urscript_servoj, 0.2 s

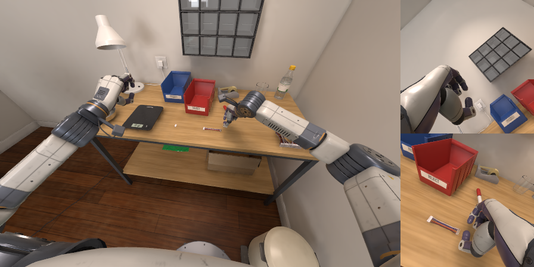R joints 71 28 -71 90 49 -67 67, 652 -32 806, 0 31 -95, 100 0 0, 8, tips 17 29 104, 18 61 105, 7 44 72, -10 40 65, -22 39 58. L joints -3 63 10 133 5 -29 55, 547 320 1011, 90 -8 -44, -42 16 -89, 8, tips 17 -29 106, 18 -61 107, 6 -43 74, -10 -40 65, -22 -39 59. Torso joints 535. Head 8 46. Camera 130 12 1248, 69 10 -71, 15 -99 0
servoj([1.2428, 0.4822, -1.2467, 1.5722, 0.8499, -1.1628, 1.1760]) # right
rq_move(234) # right
set_thumb([0.017, 0.029, 0.104]) # right
set_index([0.018, 0.061, 0.105]) # right
set_middle([0.007, 0.044, 0.072]) # right
set_ring([-0.010, 0.040, 0.065]) # right
set_little([-0.022, 0.039, 0.058]) # right
servoj([-0.0440, 1.0966, 0.1805, 2.3261, 0.0838, -0.5044, 0.9565]) # left
rq_move(234) # left
set_thumb([0.017, -0.029, 0.106]) # left
set_index([0.018, -0.061, 0.107]) # left
set_middle([0.006, -0.043, 0.074]) # left
set_ring([-0.010, -0.040, 0.065]) # left
set_little([-0.022, -0.039, 0.059]) # left
set_torso([0.535])
set_head([0.1474, 0.7962])

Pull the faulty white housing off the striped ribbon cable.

servoj([1.2283, 0.4689, -1.2589, 1.5490, 0.8313, -1.1373, 1.1790]) # right
rq_move(213) # right
set_thumb([0.017, 0.025, 0.106]) # right
set_index([0.017, 0.069, 0.108]) # right
set_middle([0.006, 0.044, 0.074]) # right
set_ring([-0.010, 0.040, 0.066]) # right
set_little([-0.021, 0.039, 0.059]) # right
servoj([0.0746, 1.1193, 0.0002, 2.2464, -0.0699, -0.3491, 0.8142]) # left
rq_move(255) # left
set_thumb([0.018, -0.036, 0.103]) # left
set_index([0.019, -0.058, 0.105]) # left
set_middle([0.006, -0.043, 0.072]) # left
set_ring([-0.010, -0.040, 0.064]) # left
set_little([-0.021, -0.039, 0.059]) # left
